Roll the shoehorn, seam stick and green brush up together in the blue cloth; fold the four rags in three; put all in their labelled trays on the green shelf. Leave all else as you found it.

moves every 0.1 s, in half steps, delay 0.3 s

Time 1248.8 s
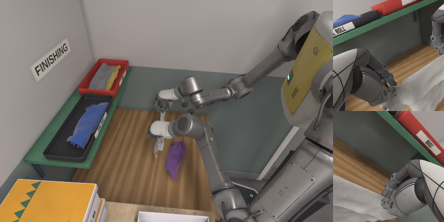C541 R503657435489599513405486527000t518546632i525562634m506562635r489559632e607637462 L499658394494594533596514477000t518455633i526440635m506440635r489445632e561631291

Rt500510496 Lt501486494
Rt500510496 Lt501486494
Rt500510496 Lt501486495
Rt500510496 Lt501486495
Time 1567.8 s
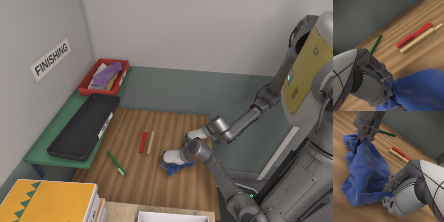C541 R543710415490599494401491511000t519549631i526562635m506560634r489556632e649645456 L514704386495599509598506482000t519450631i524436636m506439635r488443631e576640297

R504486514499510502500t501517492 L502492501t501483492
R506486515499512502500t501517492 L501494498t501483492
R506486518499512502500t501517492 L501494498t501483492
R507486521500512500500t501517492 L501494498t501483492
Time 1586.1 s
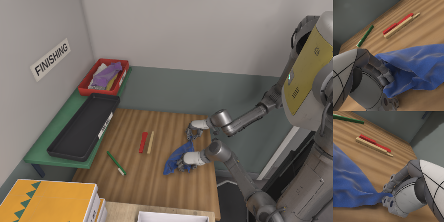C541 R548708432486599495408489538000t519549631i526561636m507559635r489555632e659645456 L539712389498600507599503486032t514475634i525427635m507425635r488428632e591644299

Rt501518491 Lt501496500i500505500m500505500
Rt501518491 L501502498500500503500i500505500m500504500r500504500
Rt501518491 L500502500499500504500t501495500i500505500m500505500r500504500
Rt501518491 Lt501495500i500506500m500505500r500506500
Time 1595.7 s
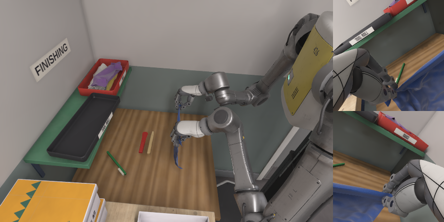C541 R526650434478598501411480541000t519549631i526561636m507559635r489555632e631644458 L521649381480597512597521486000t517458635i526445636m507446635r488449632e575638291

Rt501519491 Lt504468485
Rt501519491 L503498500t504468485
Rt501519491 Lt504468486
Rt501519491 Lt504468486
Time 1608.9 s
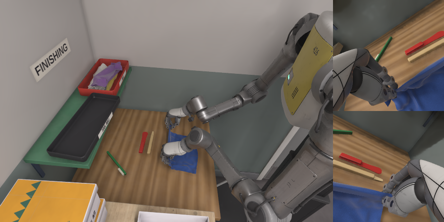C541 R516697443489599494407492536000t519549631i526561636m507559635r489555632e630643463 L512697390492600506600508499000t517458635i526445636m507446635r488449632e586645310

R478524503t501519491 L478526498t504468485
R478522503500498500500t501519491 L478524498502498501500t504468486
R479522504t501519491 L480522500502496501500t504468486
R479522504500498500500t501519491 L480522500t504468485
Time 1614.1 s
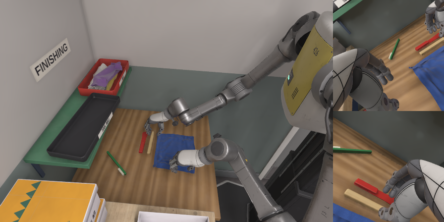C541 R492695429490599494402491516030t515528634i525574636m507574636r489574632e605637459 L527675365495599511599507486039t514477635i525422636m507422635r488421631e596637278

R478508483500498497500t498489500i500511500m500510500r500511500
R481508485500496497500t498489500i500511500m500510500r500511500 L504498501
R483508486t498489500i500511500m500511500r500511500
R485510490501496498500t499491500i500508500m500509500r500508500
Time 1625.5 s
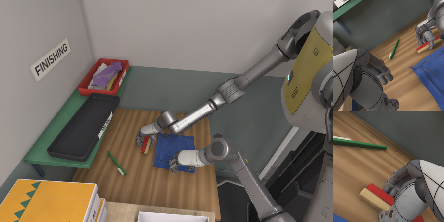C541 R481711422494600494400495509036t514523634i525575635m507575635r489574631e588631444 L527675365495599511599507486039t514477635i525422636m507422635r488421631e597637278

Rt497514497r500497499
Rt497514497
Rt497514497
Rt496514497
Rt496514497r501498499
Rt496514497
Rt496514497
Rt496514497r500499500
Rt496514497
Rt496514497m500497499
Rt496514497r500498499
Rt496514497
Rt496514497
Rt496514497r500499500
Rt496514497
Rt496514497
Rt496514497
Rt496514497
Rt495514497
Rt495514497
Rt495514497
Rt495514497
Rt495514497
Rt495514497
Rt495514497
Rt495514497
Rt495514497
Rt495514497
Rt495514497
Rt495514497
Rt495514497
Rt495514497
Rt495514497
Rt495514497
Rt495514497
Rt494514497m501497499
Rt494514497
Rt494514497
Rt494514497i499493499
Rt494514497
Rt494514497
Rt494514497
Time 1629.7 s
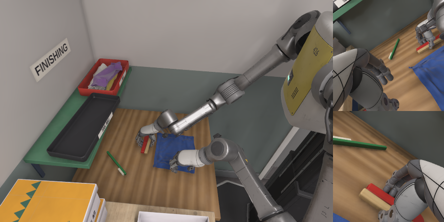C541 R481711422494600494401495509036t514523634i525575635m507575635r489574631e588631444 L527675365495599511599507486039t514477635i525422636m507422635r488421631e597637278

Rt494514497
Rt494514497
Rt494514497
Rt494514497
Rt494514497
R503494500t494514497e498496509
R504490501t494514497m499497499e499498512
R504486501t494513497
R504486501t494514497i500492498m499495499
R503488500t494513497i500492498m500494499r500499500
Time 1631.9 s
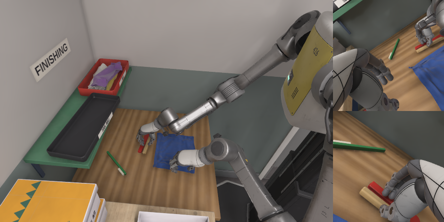C541 R482708422494600494400495509018t516534633i524566635m506569635r489573631e590631447 L527675365495599511599507486039t514477635i525422636m507422635r488421631e597637278

R498488506502500517500i500502500m500502500
R498490509501500521500i500501500
R499492507501500521500
R502498504500500516500
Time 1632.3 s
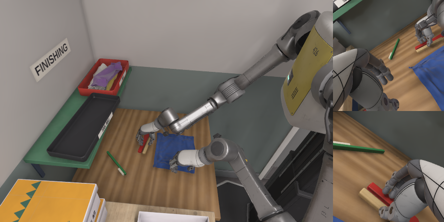C541 R481707422491599494401491509027t515529634i525572636m506572635r489573631e590631447 L527675365495599511599507486039t514477635i525422636m507422635r488421631e597637278

R503506500
R502508501
R502506501
R504506501
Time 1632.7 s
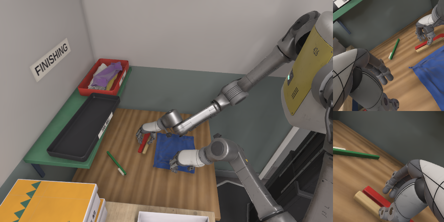C541 R480707423479598495402480508028t515529634i525572636m506573635r489573631e595634446 L527675365495599511599507486039t514477635i525422636m507422635r488421631e597637278

R507506501
R514506501
R521506499
R524504499t499496501
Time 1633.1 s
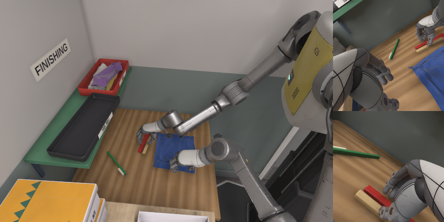C541 R480707423479598495402479508027t515530634i525572636m506573635r489573631e595634446 L528675365495599511599507486039t514477635i525422636m507422635r488421631e597637278

R523504500
R518498499
R516498500t500501500
R507492501500500497500t500501500
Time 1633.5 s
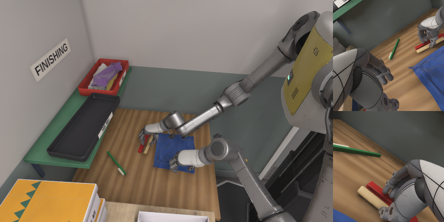C541 R484708423479598495403479508028t515529634i525572636m506573635r489573631e598636446 L527675365495599511599507486039t514477635i525422636m507422635r488421631e597637278

R500488497499500494500
R495484496499500492500
R492484494500500490500
R492488494499500492500
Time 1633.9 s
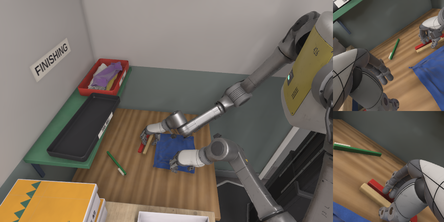C541 R486708422479598495402480509028t515529634i525572636m506573635r489573631e601637447 L527675365495599511599507486039t514477635i525422636m507422635r488421631e597637278

R491492493498502493500
R487498494498504493500
R481500495499506494500
R478504495501506493500
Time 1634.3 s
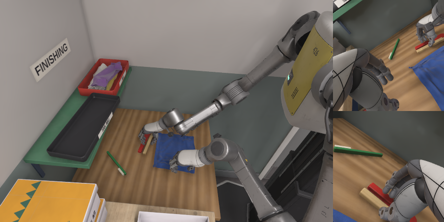C541 R484705421486599494401487509028t515529634i525572636m506573635r489573631e597635449 L527675365495599511599507486039t514477635i525422636m507422635r488421631e597637278

R478506495501504493500
R485502496
R496500499500502500500
hold
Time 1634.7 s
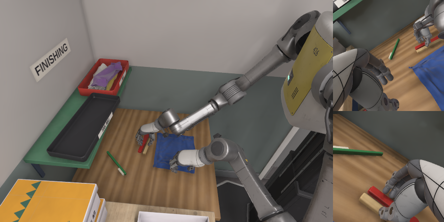C541 R481706420490599494401491512028t515529634i525572636m506573635r489573631e591632445 L527675365495599510599507486039t514477635i525422636m507422635r488421631e597637278

hold
R499494504499496507500
R495492509502494514500
R495494509502494520500
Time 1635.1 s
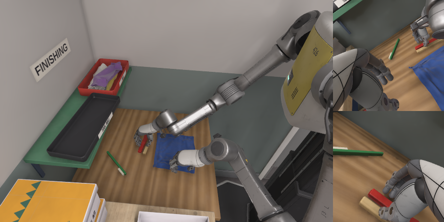C541 R478707419492599494401493514028t515529634i525572636m506573635r489573631e588630442 L527675365495599511599507486039t514477635i525422636m507422635r488421631e597637278

R498496506502494520500
R500502503
R503508500501498506500
R503510500
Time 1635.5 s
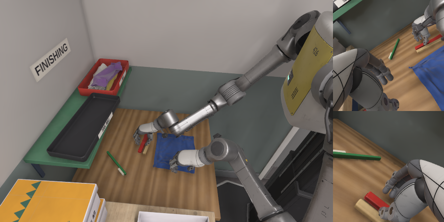C541 R477706421482598495402483510028t515529634i525572636m506573635r489573631e590632443 L527675365495599511599507486039t514477635i525422636m507422635r488421631e597637278

R504512501
R506512502t500499500
R506512502
R506512502t499496501 L499500502
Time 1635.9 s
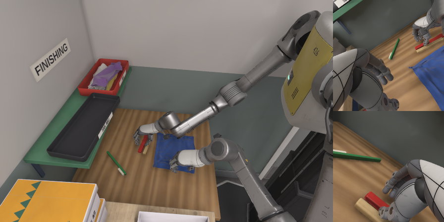C541 R477707420478597495403479508027t515530634i525572636m506573635r489573631e591633442 L527675365495599511599507486039t514477635i525422636m507422635r488421631e597637278

R509512502
R514512501t499494502e508504506
R517512501t498492502e512506507
R517510501t498488503e513508503
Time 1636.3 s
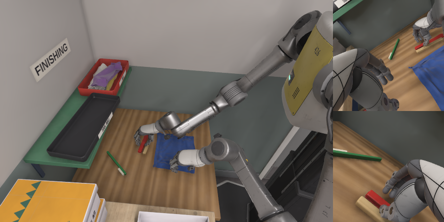C541 R477707420479598495403479508023t516533633i525572636m506573635r489573631e591632442 L527675365495599510599507486039t514477635i525422636m507422635r488421631e596637278

R516508500t497485503e511508499
R510502500501500496500t497482504e502500501
R506494499499500492500t496480504e491494505
R498490499500500490500t497480503
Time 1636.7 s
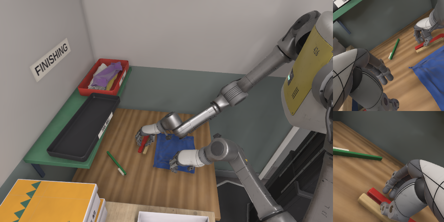C541 R479708420478597495403479508018t517538632i525572636m506573635r489573631e593634444 L527675365495599511599507486039t514477635i525422636m507422635r488421631e596637278

R498490499500502490500t497484501i500501500
R494490498499506492500t499496500m500501500r500501500
R496492499498510493500t501507499
R494498501499512494500t502510499
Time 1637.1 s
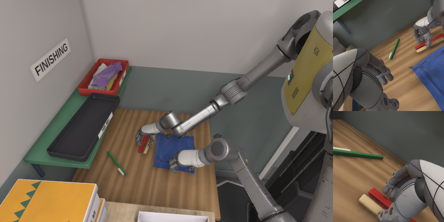C541 R480707420484599495402484508037t513520636i525572636m506573635r489573631e592633445 L527675365495599511599507486039t514477635i525422636m507422635r488421631e597636278

R493500502499512494500t501508499
R490500500499512494500t501504499e472484483
R490502503499512494500e471482488
hold
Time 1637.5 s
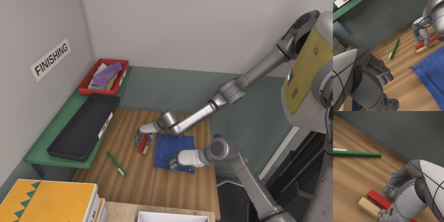C541 R478706419488599495402489515033t514525635i525573636m506574635r489574631e589631443 L527675365495599511599507486039t514477635i525422636m507422635r488421631e597636278

R499498502500504497500
hold
R503496500500500500500
R505496504t500501500i500499500m500499500r500499500
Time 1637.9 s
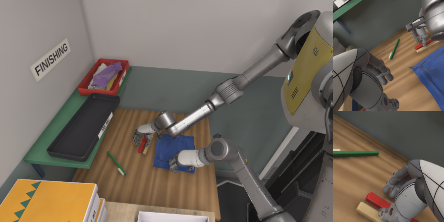C541 R476707420491599495403493522030t515527634i525573636m506574635r489574631e585629441 L527675365495599511599507486039t514477635i525422636m507422635r488421631e597636278

R513492516500502500500t500503500i500498500
R523490529500504500500t500508499i499495499m500497499
R528490535500504500500t500501500i500499500m500499500
R528492535499504502500r500499500
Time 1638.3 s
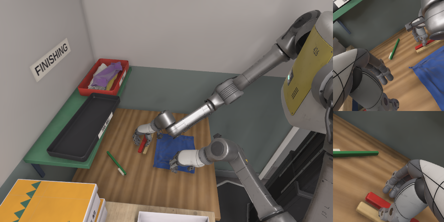C541 R476707420492600495403493522030t515527634i525573636m506574635r489574631e585628440 L527675365495599511599507486039t514477635i525422636m507422635r488421631e597636278

R534498534
R537502534
R534504532
R527506524
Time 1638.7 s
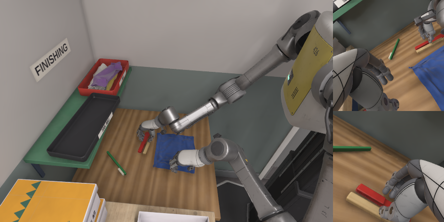C541 R482705427491599495404493525025t515530634i525571635m506572635r489573631e591632447 L527675365495599511599507486039t514477635i525422636m507422635r488421631e597636278

R516508512
R508508506
R502510501
R501512498
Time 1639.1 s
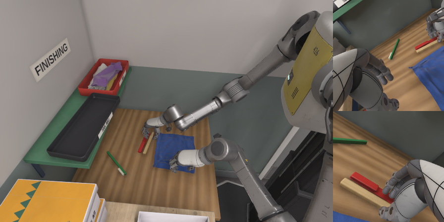C541 R487706432491599495404493525026t515530634i525571635m506572635r489572631e598635452 L527675365495599511599507486039t514477635i525422636m507422635r488421631e597636278

R503514500
R502514501
R502508501
hold
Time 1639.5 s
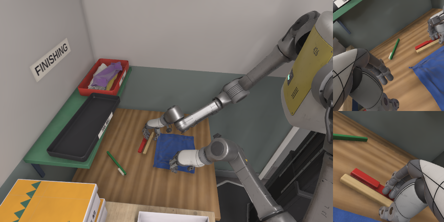C541 R488709433491599495404493525026t515530634i525571635m506572635r489572631e599635452 L527675365495599511599507486039t514477635i525422636m507422635r488421631e597636278

hold
R506498499t500501500i500499500m500499500r500499500
R507500501t500503499i500497499r500498500
R507500501t500501500i500498500m500498500r500499500
R507500501t500501500i500499500m500499500r500498500
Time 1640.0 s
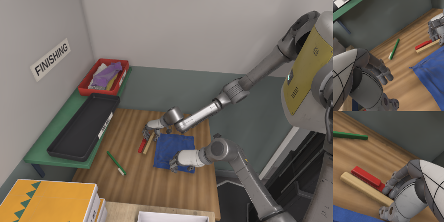C541 R488711433491599495404493525026t515530634i525571636m506572635r489572631e598635451 L527675365495599511599507486039t514477635i525422636m507422635r488421631e597636278

Rt500505499i499497499m500498499
R506500499t500501500i500498500m500497500r500498500
R506502499i500499500m500499500
Rt500503500i500498500m500499500r500498500
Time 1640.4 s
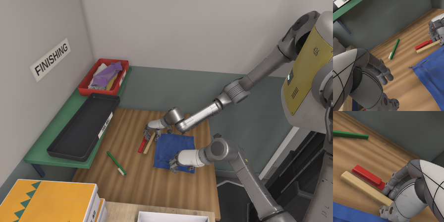C541 R489711433491599495404493525023t515531634i525569635m506571635r489571631e599636451 L527675365495599511599507486039t514477635i525422636m507422635r488421631e597636278

R504500501t501510498i499494499m500497499r500499500
Rt501513497i499493498m500496499
Rt501511497i499492498m500496499r500495500
Rt500511497i499491497m500496499r500494500
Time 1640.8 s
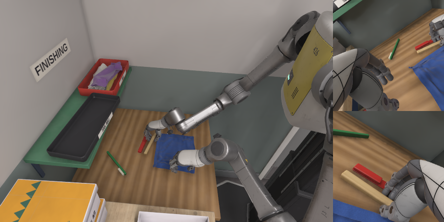C541 R490712432491599495404493525019t516533634i525567635m506568635r489569631e600636451 L527675365495599511599507486039t514477635i525422636m507422635r488421631e597636278

Rt500511497
Rt500512496r500498499
Rt500512496
Rt500512496
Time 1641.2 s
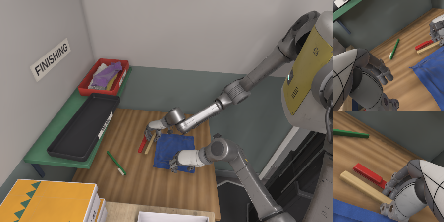C541 R490712432491599495404493525014t516536634i524566635m506566635r489566631e600636451 L527675365495599511599507486039t514477635i525422636m507422635r488421631e597636278

Rt500512496r500499500
Rt500512496
Rt500512497
Rt500512497
Rt500512497
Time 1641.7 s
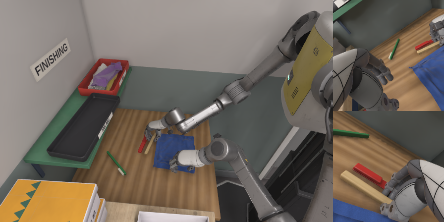C541 R490712432491599495404493525014t516536634i524566635m506566635r489565631e600636451 L527675365495599511599507486039t514477635i525422636m507422635r488421631e597636278

R503494500t500512496
R504488501t500512496e500498510
R506482502t500512496e502498514
R506478502t500512496r500498499e503500512
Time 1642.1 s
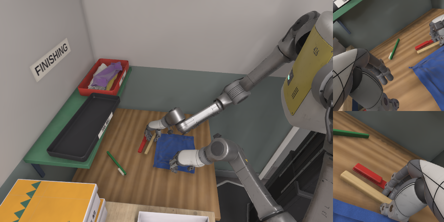C541 R490712432491599495404493525014t516536634i524566635m506566635r489565631e600636451 L527675365495599511599507486039t514477635i525422636m507422635r488421631e597636278

R507478501t500512496e505500509
R507478498t500512496e504500508
R506484499t500512496r500499500e501500506
Rt500512496e498500503
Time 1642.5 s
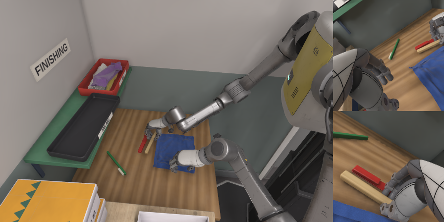C541 R490709433491599495404493525014t516536634i524566635m506566635r489565631e601636453 L527675365495599511599507486039t514477635i525422636m507422635r488421631e597636278

R502496501t500512496
Rt500512496
Rt500512496r500498499
R514496496500498500500t500512496
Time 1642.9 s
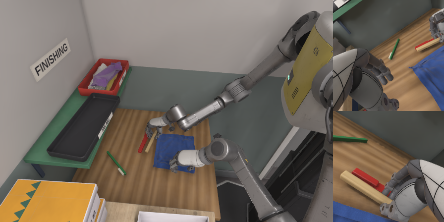C541 R491706432491599495404493525014t516536634i524566635m506566635r489565631e602636455 L527675365495599511599507486039t514477635i525422636m507422635r488421631e597636278

R535492484500494500500t499512496
R551490477500490500500t499512496r500499500
R555490475500488500500t499512496
R551492477500488500500t499512496
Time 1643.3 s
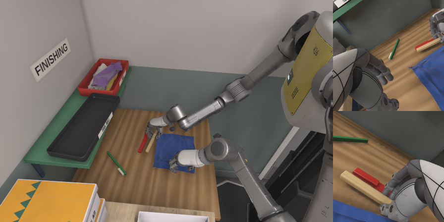C541 R493705432491599495403493524014t516536633i524566635m506566635r489565631e603637455 L527675365495599511599507486039t514477635i525422636m507422635r488421631e597636278

R547496479500490500500t499512496r500498499
R546500480500490500500t499512496e532506518
R545504485500490500500t499512496
R547506486498492499500t499512496r500499500
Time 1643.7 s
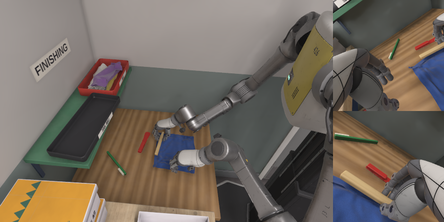C541 R504704426492599494402493516014t516536633i524566635m506566635r489565631e612640458 L527675365495599511599507486039t514477635i525422636m507422635r488421631e597636278

R547510486498492499500t499512496
R540512488500492500500t499512496i500493498
R530514491500492500500t499512497r500498499
R519514495500494500500t499512497i499493498
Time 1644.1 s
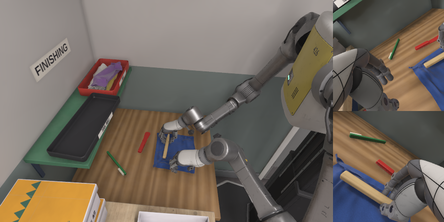C541 R513705423492599494401493510014t516536633i524566635m506566635r489565631e620641461 L527675365495599511599507486039t514477635i525422636m507422635r488421631e597637278

R508516499498496499500t499512496
R503516502t499512496r500499500
R502514501t499512496
R503510500t499506499i500496499m500499500
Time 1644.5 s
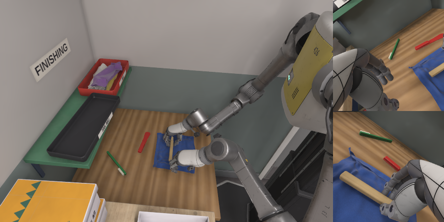C541 R518708421492600494400493505014t516536634i525566635m506566635r489565631e625642462 L527675365495599511599507486039t514477635i525422636m507422635r488421631e597637278

Rt500500501i501500500m500499500r500499500
Rt500499500i500501500m500501500r500500499
Rr500501500
Rt500500499i499501500m500502500r500502500
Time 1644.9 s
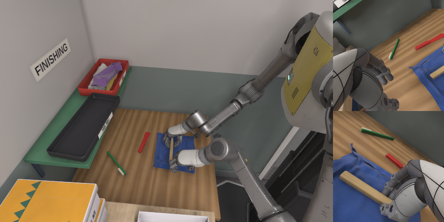C541 R518711421493600493400493505015t516535634i525566635m506566635r489565631e624642461 L527675365495599510599507486039t514477635i525422636m507422635r488421631e597637278

Rt500499500i500501500r500502500
Rt500497500i500503500m500503500r500503500
hold
Ri500503500m500503500r500504500
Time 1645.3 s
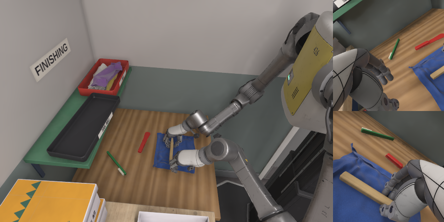C541 R518711421493600493400493505018t516534634i525567635m506567635r489567631e624642461 L527675365495599510599507486039t514477635i525422636m507422635r488421631e597637278

Rt500499500
Rt500499500
Rr500501500
R502494501t500498500i500501500m500502500r500502500
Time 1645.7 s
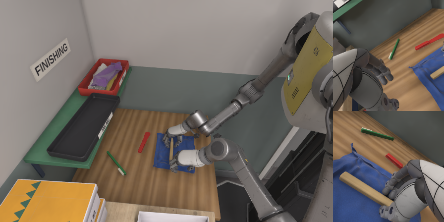C541 R518711421493600493400493505024t515531634i525571635m506571635r489570631e624642461 L527675365495599511599507486039t514477635i525422636m507422635r488421631e597637278

R502486501
R502474501i500501500m500501500
R502462501
R503464500
Re495496509
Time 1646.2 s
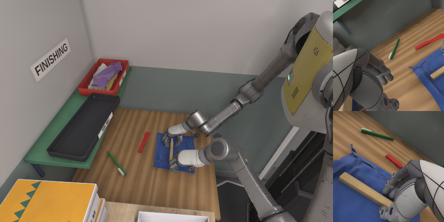C541 R518710421493600493400493505027t515529634i525572635m506573635r489573631e625642461 L527675365495599511599507486039t514477635i525422636m507422635r488421631e597637278

hold
R500498500
hold
hold
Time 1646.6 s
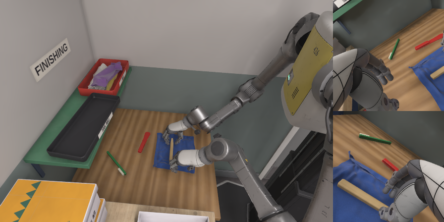C541 R518704421493600493400493505028t515529634i525572635m506573635r489573631e625642464 L527675365495599511599507486039t514477635i525422636m507422635r488421631e597637278

R474492497502504501500t500497500i500503500m500502500r500502500
R448484495502506501500m500503500r500503500
R438482492500506500500
R441486494500506500500i500501500
